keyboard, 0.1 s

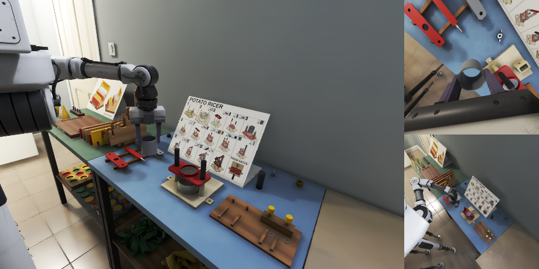R -175 293 622, 0 100 0, 93 0 36, 55. Base. Camera 456, 2 38 92, 100 -6 0

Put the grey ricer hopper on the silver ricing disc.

> d14 r16 s6 x10
